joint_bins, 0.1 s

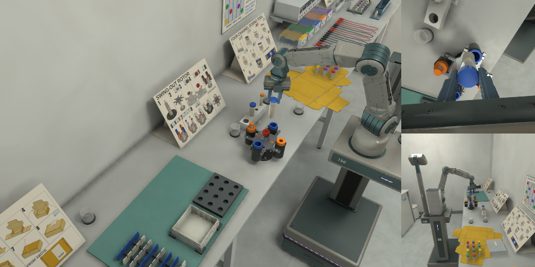R joints 21 24 -64 105 24 65 56, 203 -430 1071, 0 -1 -100, -51 86 -1, 32. Torso joints 512. Base. Camera 1440 39 2083, -59 -42 -69, -57 82 -1

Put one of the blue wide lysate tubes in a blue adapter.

122 125 125 132 127 126 130 67 128 128 128 128
